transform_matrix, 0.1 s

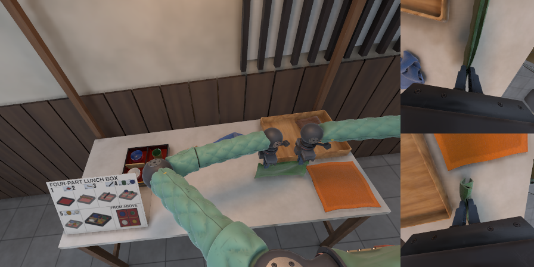R 639 -86 937, -1 -1 -100, -100 0 1, 7. L 639 85 939, 0 1 -100, -100 0 0, 8. Base. Camera 46 353 1878, 67 4 -74, -6 -99 -10
right matrix: 0.001 -1.000 -0.006 0.639 -1.000 -0.001 -0.007 -0.086 0.007 0.006 -1.000 0.937; gripper: 0.007
left matrix: 0.003 -1.000 -0.004 0.639 -1.000 -0.003 0.007 0.085 -0.007 0.004 -1.000 0.939; gripper: 0.008
base: 0.000 0.000 0.000

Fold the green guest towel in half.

right matrix: 0.002 -1.000 -0.004 0.647 -1.000 -0.002 -0.008 -0.086 0.008 0.004 -1.000 0.939
left matrix: 0.004 -1.000 -0.001 0.647 -1.000 -0.004 0.007 0.086 -0.007 0.001 -1.000 0.939; gripper: 0.007
